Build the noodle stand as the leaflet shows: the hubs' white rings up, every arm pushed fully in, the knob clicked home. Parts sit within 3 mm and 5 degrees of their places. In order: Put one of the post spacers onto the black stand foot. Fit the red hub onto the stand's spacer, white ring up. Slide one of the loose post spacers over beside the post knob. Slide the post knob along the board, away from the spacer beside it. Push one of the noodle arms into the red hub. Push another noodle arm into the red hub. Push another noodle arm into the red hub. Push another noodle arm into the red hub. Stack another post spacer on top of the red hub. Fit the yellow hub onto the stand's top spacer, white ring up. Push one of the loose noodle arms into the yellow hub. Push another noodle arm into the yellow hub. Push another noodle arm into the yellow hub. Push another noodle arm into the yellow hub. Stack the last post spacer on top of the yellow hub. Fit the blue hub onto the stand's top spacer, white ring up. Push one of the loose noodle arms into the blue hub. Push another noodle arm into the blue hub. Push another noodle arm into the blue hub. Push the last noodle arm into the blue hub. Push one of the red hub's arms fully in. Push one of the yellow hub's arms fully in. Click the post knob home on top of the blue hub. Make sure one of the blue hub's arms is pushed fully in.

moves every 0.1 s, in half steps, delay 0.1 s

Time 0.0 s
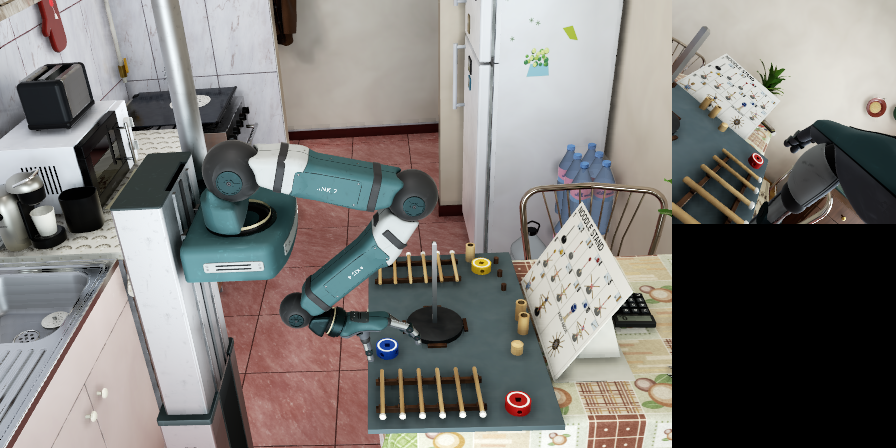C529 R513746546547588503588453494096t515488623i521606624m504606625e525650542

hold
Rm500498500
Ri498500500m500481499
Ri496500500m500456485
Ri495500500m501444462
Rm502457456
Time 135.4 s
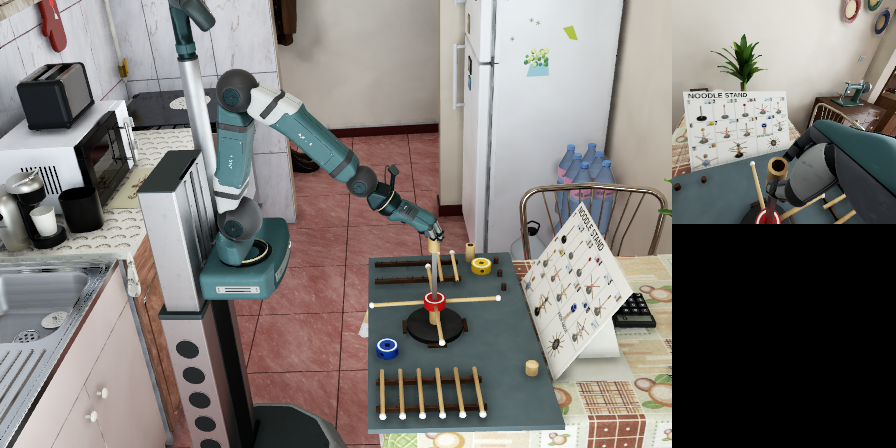C529 R544722618538585537570500428012t515529624i515566625m507545562e435621630

R501606498
R501606498
R498602499
R498592499
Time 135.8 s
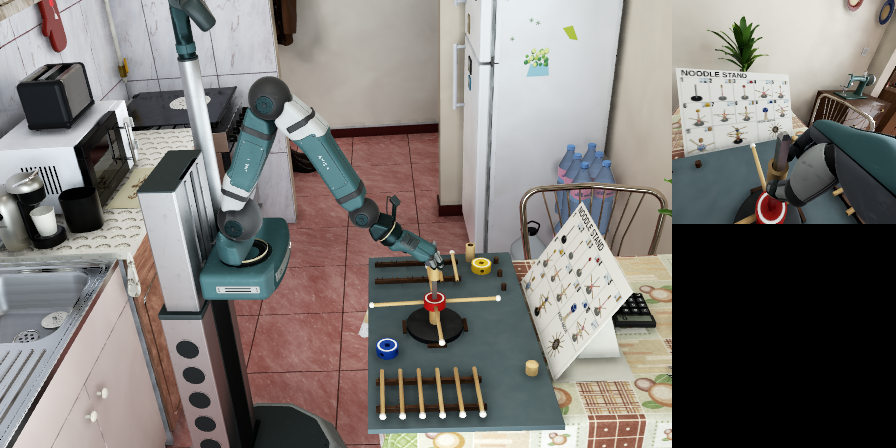C529 R544744618538585537570500428012t515529624i515566625m507545562e453626626

R498568499
R499542497
R498518499
R500506500
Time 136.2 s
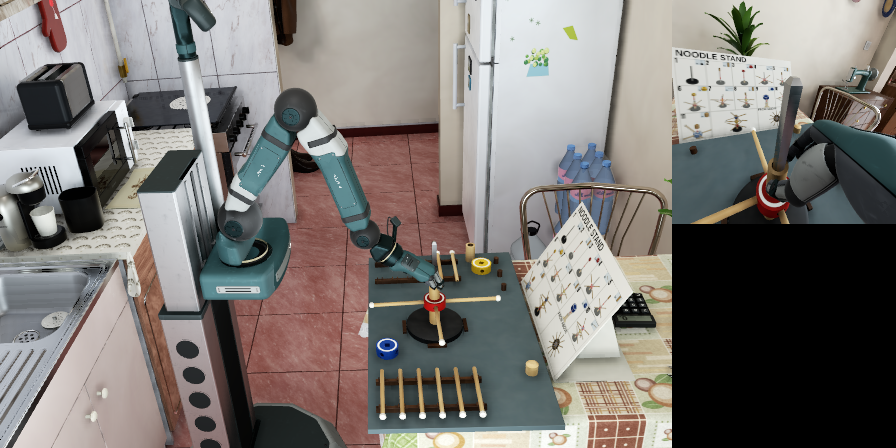C529 R544757618539585537570500428012t515529624i515566625m507545562e467633624

hold
hold
Rt501505499i501494499
Rt499500500i500499500
Rt500498500i500502500
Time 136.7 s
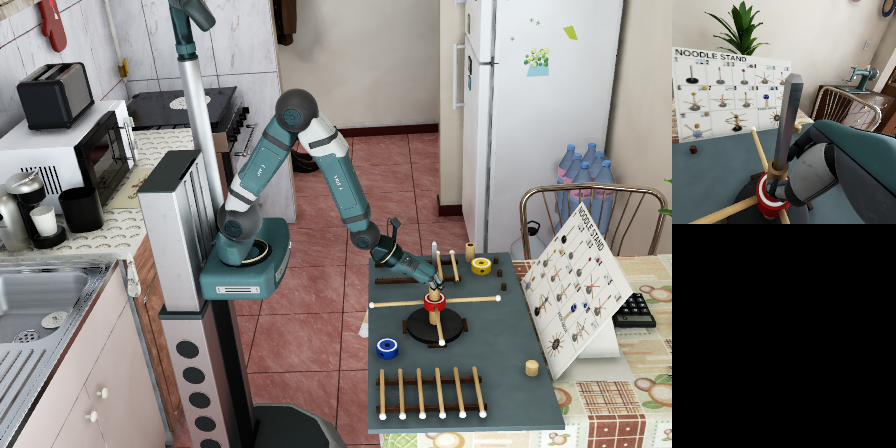C529 R544757618539584537570500428012t515528624i515567625m507545562e468633624

Rt500496500i500504500
Rt500492500i500507500m500499503
Rm500499506
Rt500496500i500503500
Rm500500506
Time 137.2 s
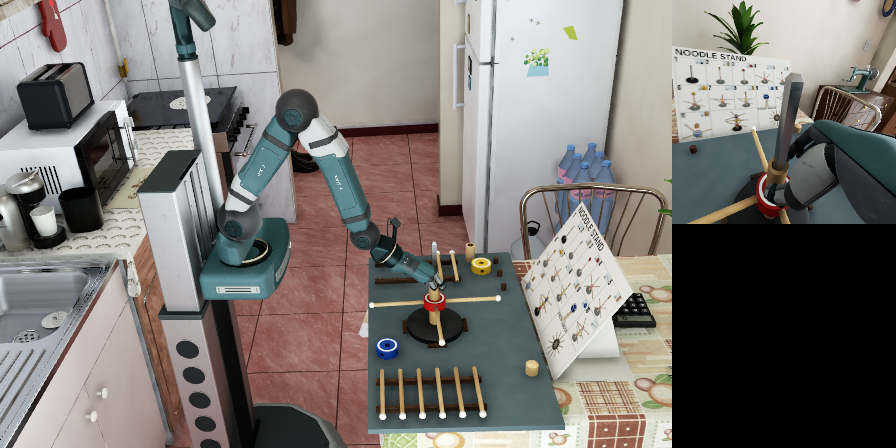C529 R544757618539584537570500428022t515521625i515573625m507544565e468633624

Rm500500506
Rm500500505
hold
Rm499500502
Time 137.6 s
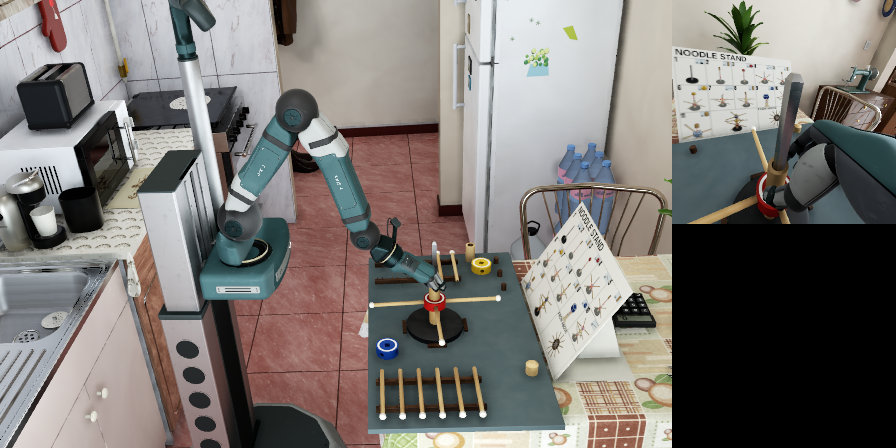C529 R544757618539584537570500428023t515520624i515574625m507544572e468633624

R489494490500504500500t500488500i500511500
R473482475500508500500t500484500i500516500
R466454466498506504500
R471418469493500510500
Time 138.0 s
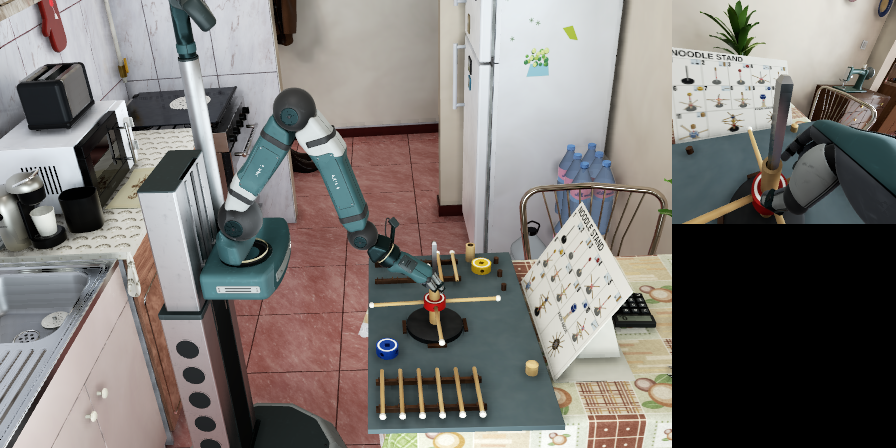C529 R542755616540584536568500426036t515512625i515582626m506544574e465632623

R484392478490492515500t501497500
R499380493490486520500
R527388514490478524500
R555408542493470528500
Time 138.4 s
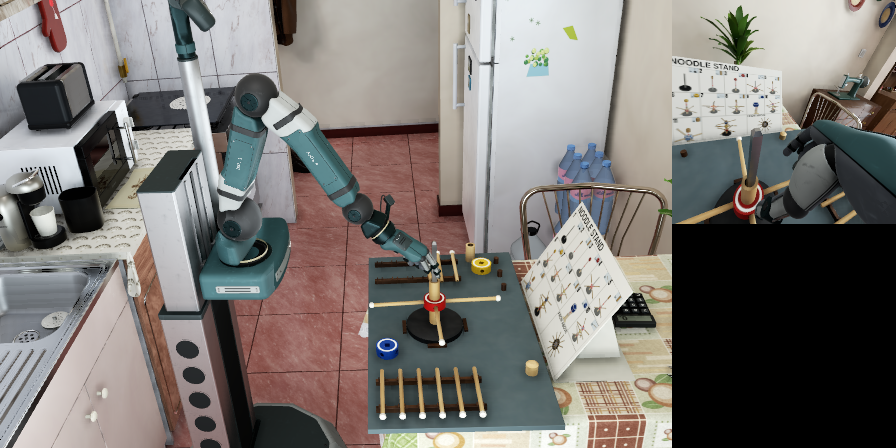C529 R538735611530590532570502429047t515504625i515589625m506544574e443623627

R577448564499470529500
R588492579502474526500
R592524588504480522500
R591542590505484521500
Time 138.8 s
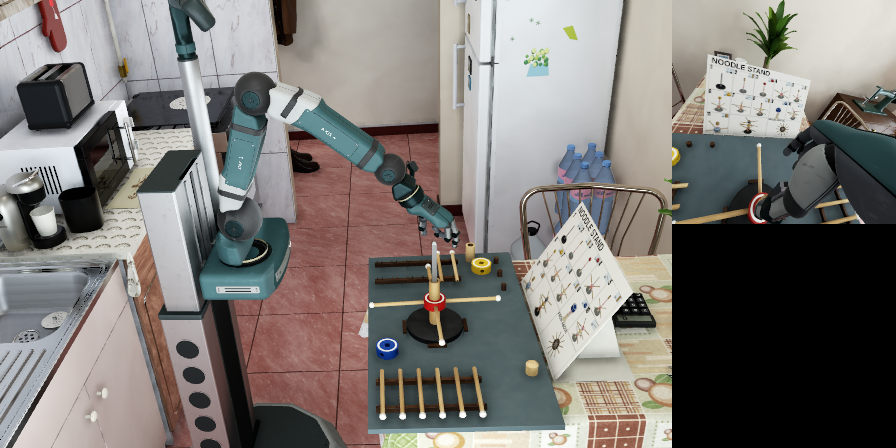C529 R551723623505594533582515444048t516504625i515590625m506544574e448624629

R585550589504486518500
R583556588502484514500
R579560586500482509500
R573568585496478503500
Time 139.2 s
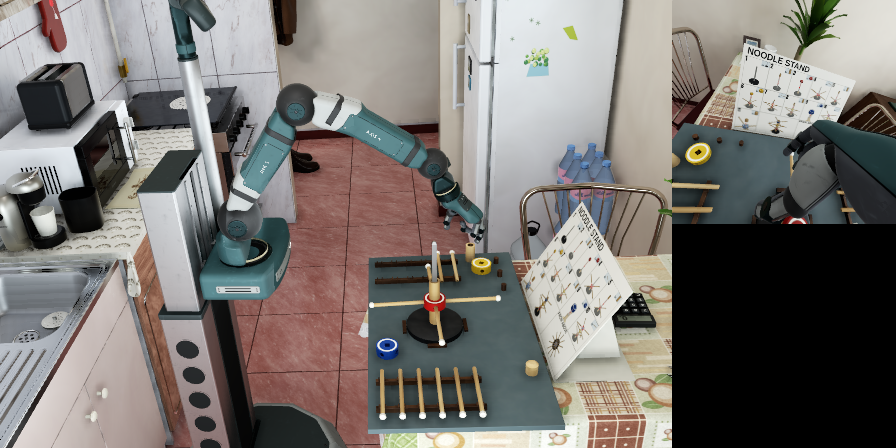C529 R568732641488593534585528455048t516504625i515590625m506544574e470634632

R565578583495470497500
R555586580491464491500
R547596576487458482500
R536602570485452472500
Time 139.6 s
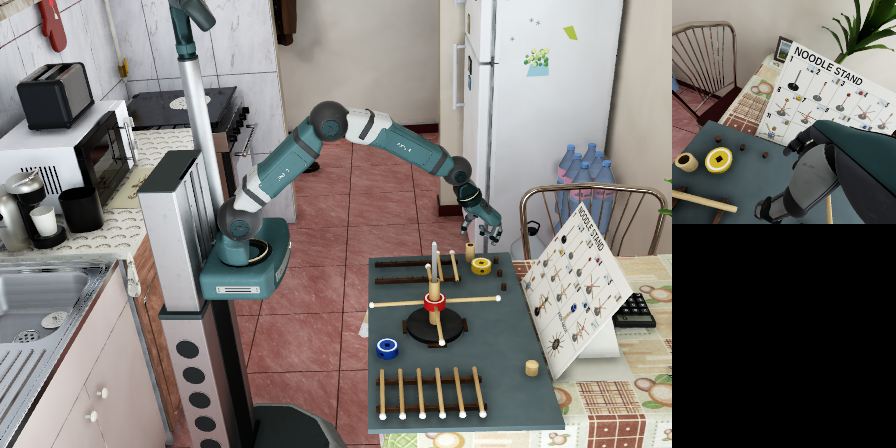C529 R582748658481594527592526473048t516504625i515590625m506544574e487649639

R527602566484452469500
R519596559483456471500
R513580549487466477500
R506560537492478485500
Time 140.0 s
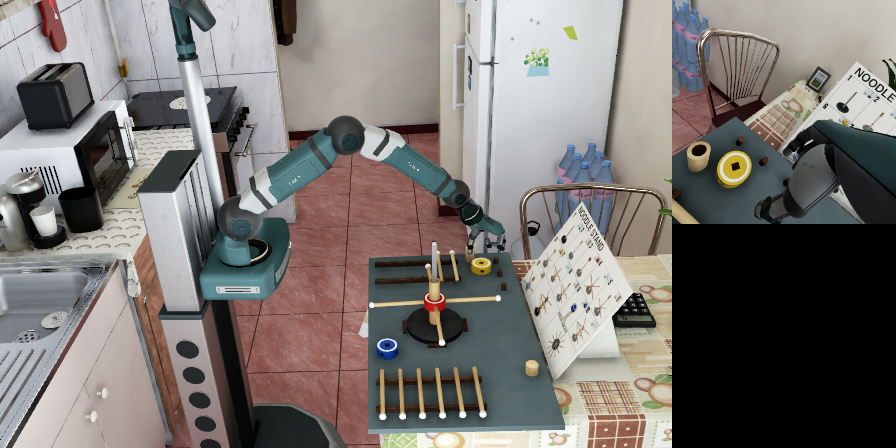C529 R589768671493599511600507504048t516504625i515590625m506544574e495661647

R502538523496488491500
hold
R498504504
hold
